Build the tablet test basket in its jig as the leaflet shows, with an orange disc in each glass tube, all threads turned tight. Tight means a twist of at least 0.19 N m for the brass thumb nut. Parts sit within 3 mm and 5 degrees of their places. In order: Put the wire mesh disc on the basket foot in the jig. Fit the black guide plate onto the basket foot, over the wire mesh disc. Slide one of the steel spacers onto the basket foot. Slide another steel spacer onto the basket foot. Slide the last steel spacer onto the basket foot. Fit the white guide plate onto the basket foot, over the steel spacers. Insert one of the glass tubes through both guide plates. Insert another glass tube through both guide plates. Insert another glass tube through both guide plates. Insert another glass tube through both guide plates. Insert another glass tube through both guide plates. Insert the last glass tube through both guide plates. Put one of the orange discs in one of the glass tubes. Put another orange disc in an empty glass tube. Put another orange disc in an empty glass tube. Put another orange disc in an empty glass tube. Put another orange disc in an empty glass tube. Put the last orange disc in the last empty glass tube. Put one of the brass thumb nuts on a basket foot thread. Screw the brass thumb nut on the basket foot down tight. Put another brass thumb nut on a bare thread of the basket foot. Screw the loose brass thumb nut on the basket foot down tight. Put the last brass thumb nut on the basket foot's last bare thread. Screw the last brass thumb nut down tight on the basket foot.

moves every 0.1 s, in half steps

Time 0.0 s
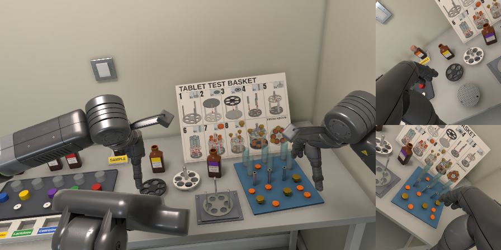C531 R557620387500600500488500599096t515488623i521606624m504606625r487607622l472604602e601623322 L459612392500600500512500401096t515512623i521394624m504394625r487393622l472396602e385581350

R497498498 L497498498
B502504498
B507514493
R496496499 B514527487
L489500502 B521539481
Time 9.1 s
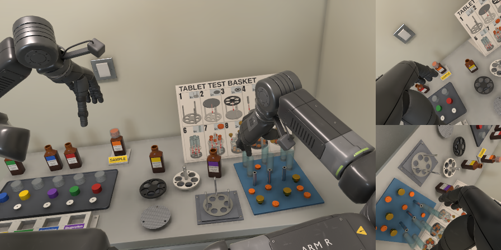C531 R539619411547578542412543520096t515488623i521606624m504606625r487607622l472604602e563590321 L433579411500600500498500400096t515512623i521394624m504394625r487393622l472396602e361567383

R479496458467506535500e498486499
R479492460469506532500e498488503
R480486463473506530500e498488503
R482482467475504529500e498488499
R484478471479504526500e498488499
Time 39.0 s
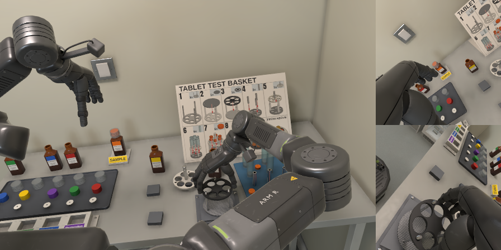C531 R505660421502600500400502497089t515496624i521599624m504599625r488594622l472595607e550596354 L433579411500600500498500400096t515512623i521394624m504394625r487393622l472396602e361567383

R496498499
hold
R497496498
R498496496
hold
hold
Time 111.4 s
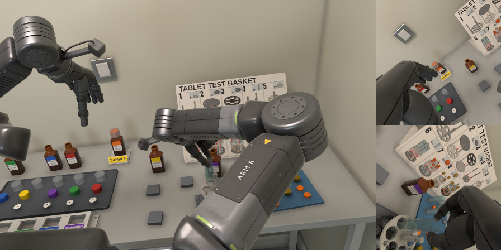C531 R500637426543590494514500599012t515527625i516563626m507544568r490542561l479541555e539573361 L433579411500600500498500400096t515512623i521394624m504394625r487393622l472396602e362567383

hold
R496508499501500496500
R493518503500500493500
R494518501t502507499i500494499r500500499
R496504499501500498500
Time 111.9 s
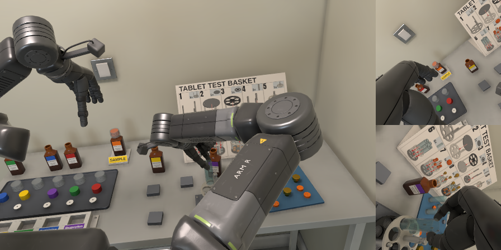C531 R499639427546589494514500599012t516527625i515563626m507544568r490542561l479541555e537574363 L433579411500600500498500400096t515512623i521394624m504394625r487393622l472396602e361567383

hold
hold
hold
R498498499
R498498499
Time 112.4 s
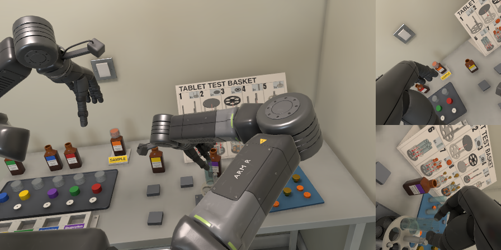C531 R499639426546589494514499599011t517528625i515564626m507544568r490541560l479541555e537574363 L433579411500600500498500400096t515512623i521394624m504394625r487393622l472396602e362567383

hold
Rt499507498i501493498
R498498496
hold
R500500497
R500504497
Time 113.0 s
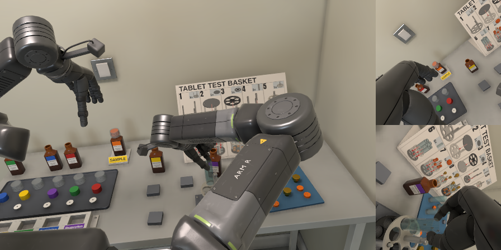C531 R499640426546589494514499599011t516528624i515564626m507544568r490541560l479541555e537574363 L433579411500600500498500400096t515512623i521394624m504394625r487393622l472396602e362567383

R500506497
R497506498
R497504498
hold
hold
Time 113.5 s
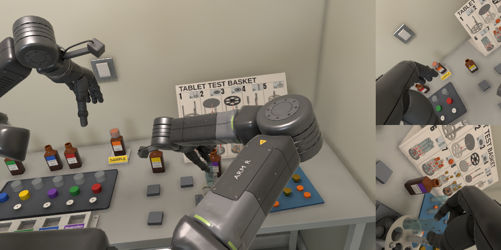C531 R499641426546589494514499599011t516528624i515564626m507544568r490541560l479541555e537575363 L433579411500600500498500400096t515512623i521394624m504394625r487393622l472396602e362567383

hold
R498494499
R498490499
R500490500
hold
R500498500
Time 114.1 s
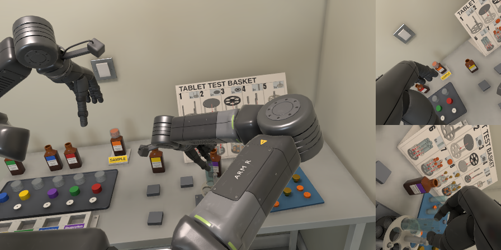C531 R499640426546589494514499599011t516528624i515564626m507544568r490541560l479541555e537574363 L433579411500600500498500400096t515512623i521394624m504394625r487393622l472396602e361567383

R498502499
R500504497
R498506496
R500506497
R498508499
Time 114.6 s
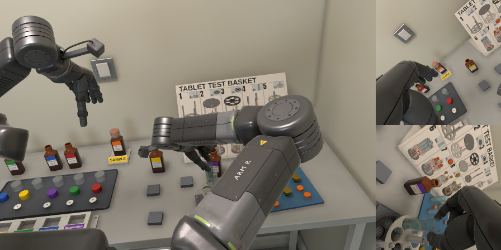C531 R499641426546589494514499599011t515527624i515563626m507544568r490541560l479541555e537575363 L432579411500600500498500400096t515512623i521394624m504394625r487393622l472396602e362567383

hold
hold
hold
hold
R500496497
R500492497
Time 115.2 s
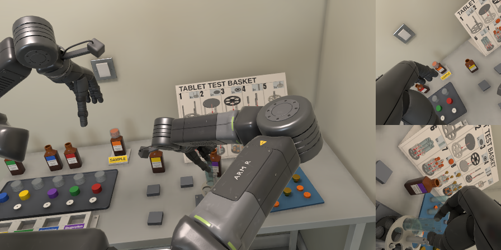C531 R499642427546589494514499599011t515528624i515563626m507544568r490541560l479541555e537575363 L433579411500600500498500400096t515512623i521394624m504394625r487393622l472396602e362567383

R498492496
R495494496t502506499
hold
R497500498e493492503
R497504498e495498504
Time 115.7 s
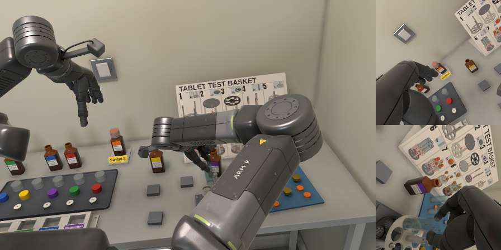C531 R499641426546589494514499599011t516528624i515563626m507544568r490541560l479541555e537574363 L433579411500600500498500400096t515512623i521394624m504394625r487393622l472396602e362567383

R497504498e499500502
R498506499
hold
R500504497
hold
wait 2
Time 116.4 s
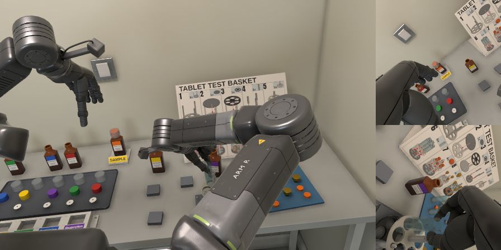C531 R499642426546589494514499599011t516528624i515563626m507544568r490541560l479541555e537575363 L433579411500600500498500400096t515512623i521394624m504394625r487393622l472396602e362567383

R498494499
R498486499
R500480497
R498478496
R498484496
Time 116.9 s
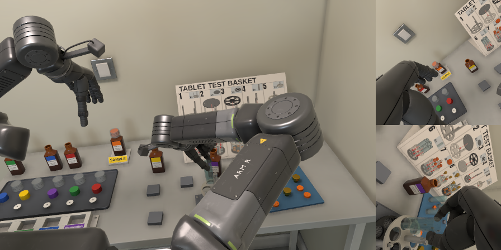C531 R499640426546589494514499599011t516528624i515563626m507544568r490541560l479541555e537574362 L433579411500600500498500400096t515512623i521394624m504394625r487393622l472396602e362567383

hold
R498496499
Rt499506499
hold
R497502500498500496500
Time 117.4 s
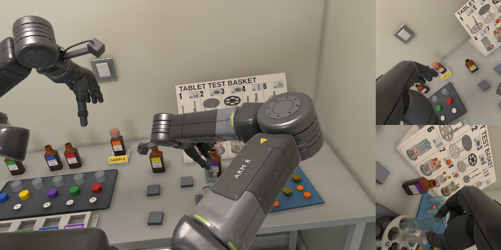C531 R499639426546589494514499599011t516528625i515563626m507544568r490541560l479541555e537573362 L433579411500600500498500400096t515512623i521394624m504394625r487393622l472396602e361567383

R497512500495500494500
R497514500495500494500
hold
R498500499
hold
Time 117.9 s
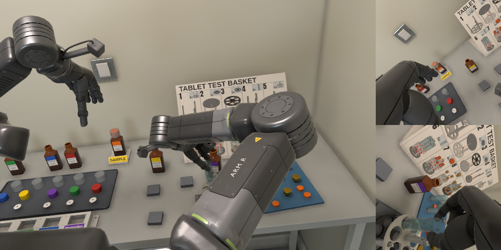C531 R499641427549587492514502599011t515528625i515563626m507544568r490541560l479541555e535574364 L433579411500600500498500400096t515512623i521394624m504394625r487393622l472396602e361567383

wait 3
R497498498
hold
R497498498
R497500498
R497504498
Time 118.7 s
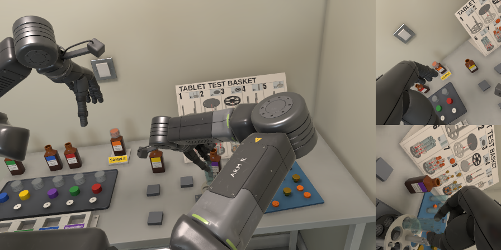C531 R499642427549587492514502599011t515528625i515563626m507544568r490541560l479541555e535574364 L433579411500600500498500400096t515512623i521394624m504394625r487393622l472396602e361567383

R497506498
R497506498
hold
hold
Rt502506499
hold
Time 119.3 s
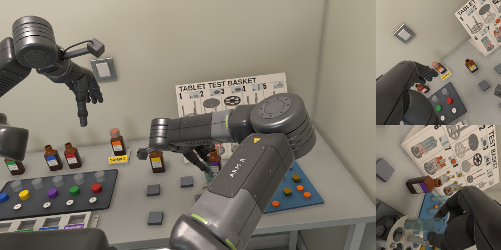C531 R499643427549587492514501599010t515528625i515563626m507544568r490541560l479541555e535575365 L432579411500600500498500400096t515512623i521394624m504394625r487393622l472396602e361567383

hold
R500496497
R500492497
R500490497
hold
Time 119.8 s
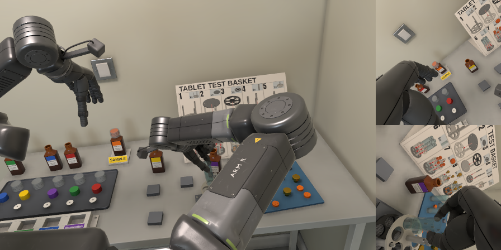C531 R499642427549587492514502599010t516528625i515563626m507544568r490541560l479541555e535574365 L433579411500600500498500400096t515512623i521394624m504394625r487393622l472396602e362567383

R497498498
R497502498
R497504498
R498504499
R498504499
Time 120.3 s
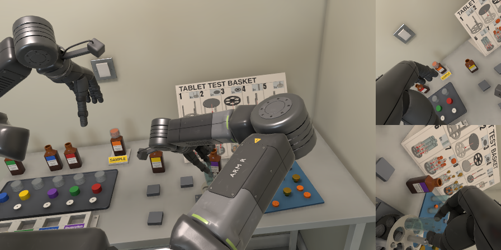C531 R499643427549587492514502599010t516528625i515563626m507544568r490541560l479541555e535575365 L433579411500600500498500400096t515512623i521394624m504394625r487393622l472396602e362567383

R497502498
R497500498
hold
hold
R505500496501500508500
R510504497501500516500
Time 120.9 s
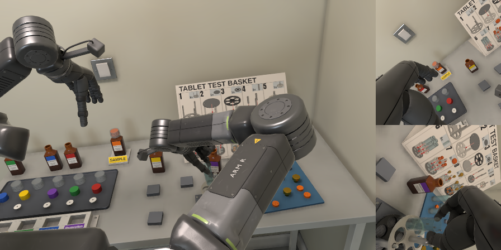C531 R499644427547588492514502599010t516528625i515563626m507544568r490541560l479541555e536576364 L432579411500600500498500400096t515512623i521394624m504394625r487393622l472396602e361567383

R510514497501500516500e524506480
R507524497500500510500e510508493
R502532497
R498536499
R497538498
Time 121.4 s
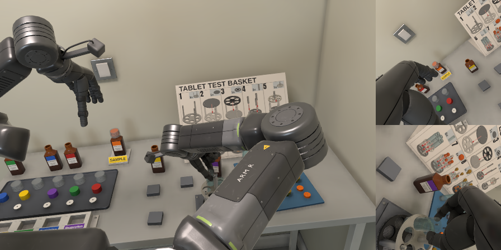C531 R501651427540591492514503599010t516528625i515563626m507544568r490541560l479541555e539579363 L433579411500600500498500400096t515512623i521394624m504394625r487393622l472396602e361567383

R497534498
R500522497
hold
hold
hold
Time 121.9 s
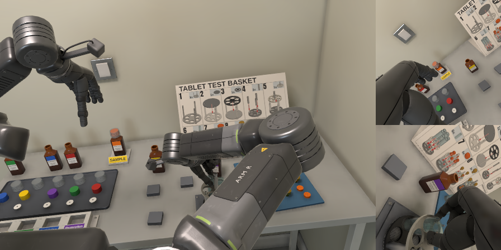C531 R500656427540591492514502599010t516529625i515563626m507544568r490541560l479541555e539581364 L433579411500600500498500400096t515512623i521394624m504394625r487393622l472396602e361567383

R500498497498500506500
R501498498497500510500t499506499
hold
hold
hold
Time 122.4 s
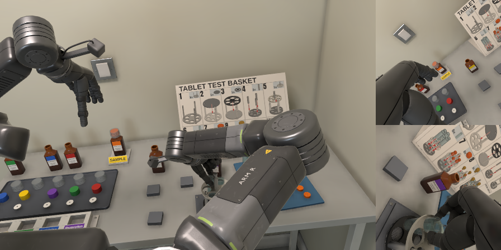C531 R501656427536593491514504599010t515529625i515564626m507544568r490541560l479541555e540582362 L433579411500600500498500400096t515512623i521394624m504394625r487393622l472396602e361567383

R500498497501502498500
R500498497504502498500
hold
hold
Rt501504499i501495499
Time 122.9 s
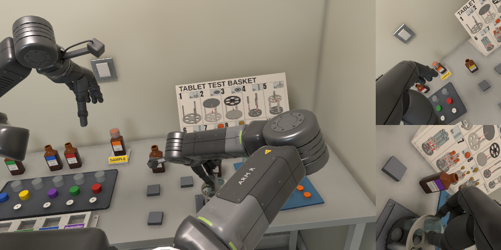C531 R501656427536593493514502599010t515529625i515564626m507544568r490541560l479541555e540582362 L433579411500600500498500400096t515512623i521394624m504394625r487393622l472396602e361567383

Rt500501500i500498500
Rt500499500i500501500
Rt500499500
Rt500498500i500502500
Rt500498500i499503500
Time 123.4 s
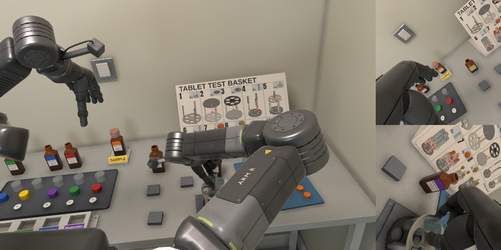C531 R501656427536593493514502599013t515526625i516565626m507544568r490541560l479541555e540582362 L433579411500600500498500400096t515512623i521394624m504394625r487393622l472396602e362567383

Rt500495500i499507500m500500501r500500501l500500501
Rt500497499i499507499m500499503r500500502l500499502
Ri500506499m500499504l500498503
Ri500501500r500500502
R497496498i500499500m500500502r500500502l500500502
Ri500498500m500500502l501500502
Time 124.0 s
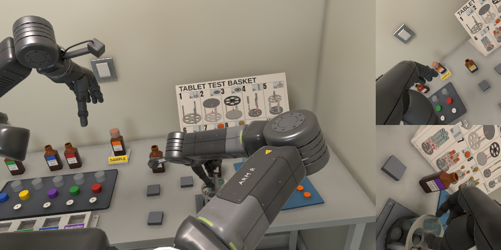C531 R501656427536593492515502599019t515523624i515571625m507543572r490541563l478539558e540582362 L433579411500600500498500400096t515512623i521394624m504394625r487393622l472396602e361567383

Ri500498500r500500502
Rm499501502
hold
Rr500499501
R495498496501500496500
R488496496502498487500
R485496497503498485500
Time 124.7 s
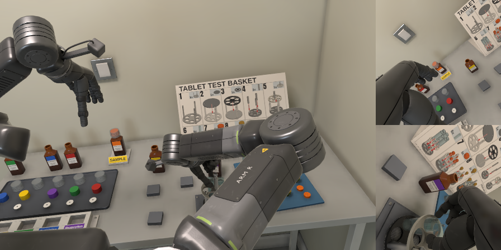C531 R500656426542591494514501599019t515523624i515570626m506544574r491540566l479539560e539582364 L433579411500600500498500400096t515512623i521394624m504394625r487393622l472396602e361567383

hold
R495498496
hold
hold
Rt500501501i500496500
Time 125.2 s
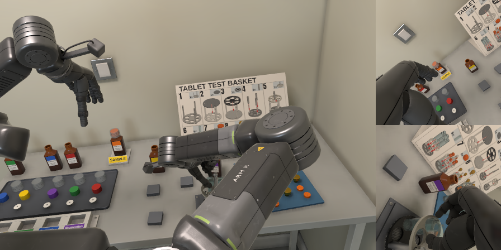C531 R499656426543590494514500599019t515523624i515570626m506544574r491540566l479539560e537582365 L433579411500600500498500400096t515512623i521394624m504394625r487393622l472396602e361567383

Rt500504501i500494500
Rt500504500i500494500
Rt500506500i500494500
Rt500506500
Rt500502499i500497499
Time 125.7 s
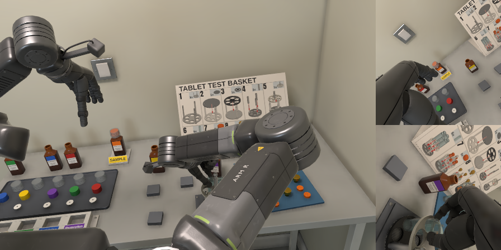C531 R499656426543590494514500599012t515528625i515565626m506544574r491540566l479539560e537582365 L433579411500600500498500400096t515512623i521394624m504394625r487393622l472396602e361567383

Rt501504498i501494498m500500498r500500498l500501498
Rm500500497r500500497l500500498
Rt501507499i501493499l500500497
Rm500500497r499500497l500500498
hold
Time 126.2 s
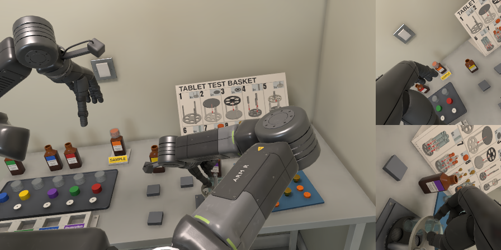C531 R499656426543590494514500599011t515528625i515564626m506544571r490540562l479539556e537582365 L433579411500600500498500400096t515512623i521394624m504394625r487393622l472396602e361567383

Rm500500497r500501498l500501498
hold
R498494499
R498490499
R498490499
hold
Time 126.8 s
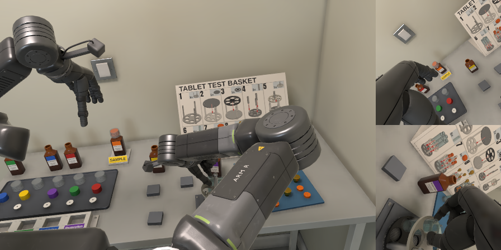C531 R499655426543590494514500599011t515528625i515564626m506544569r490541561l479540555e537581365 L433579411500600500498500400096t515512623i521394624m504394625r487393622l472396602e361567383

hold
hold
R498496499499500502500
R500496497498500503500
R501498498
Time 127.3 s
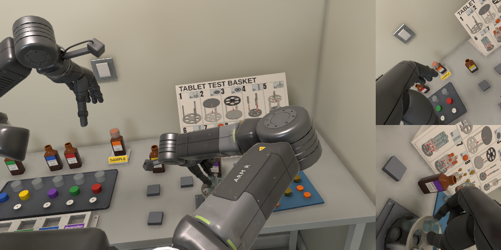C531 R499654426542591493514501599011t515528625i515564626m506544569r490541561l479540555e538581365 L433579411500600500498500400096t515512623i521394624m504394625r487393622l472396602e361567383

R500502497
R498506499
R497508498
hold
hold
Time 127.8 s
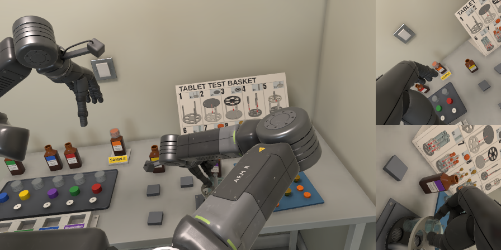C531 R499656426542591493514501599011t514528625i515564626m506544569r490541561l479540555e538582365 L433579411500600500498500400096t515512623i521394624m504394625r487393622l472396602e361567383

hold
Rt500503499i500496499
Rt499500500i500499500
Rt500499500i500501500
Rt501499500i500502500
Rt501498500i500503500
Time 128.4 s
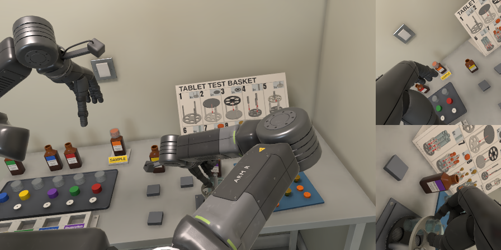C531 R499656426542591493514501599013t514526625i515565626m506544569r490541561l479540555e538582365 L433579411500600500498500400096t515512623i521394624m504394625r487393622l472396602e361567383

Rt501497500i500503500
Rt501496500i500506500m500500502r500500502l500500502
Rt501498500i500504499r500499503
Rm500500502l500500503
Rt500501500i500500499m500500502r500499503
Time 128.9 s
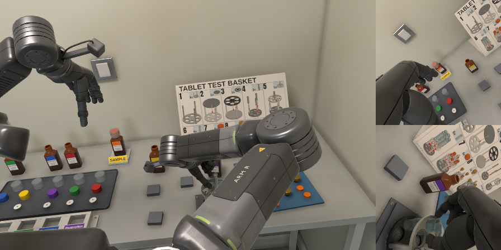C531 R499656426542591493514501599019t515523625i515570626m506544570r491541563l478540556e538582365 L433579411500600500498500400096t515512623i521394624m504394625r487393622l472396602e361567383

Rm500500502
Rm500500502l500500501
Rm500500502r499500501l501499502
Rm500500502
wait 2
R500496500501500498500
R501494498502500497500
hold
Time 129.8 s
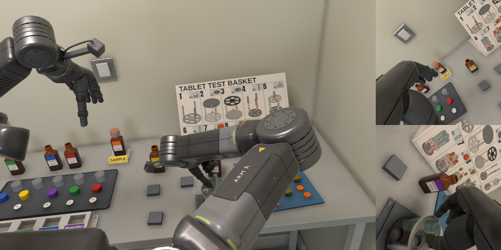C531 R500656426543590494514500599018t515524625i516570625m506544574r490540566l479539560e538582365 L433579411500600500498500400096t515512623i521394624m504394625r487393622l472396602e361567383

hold
hold
Rt500506499i500496500
hold
Rt500505500
Rt500503500i500496500
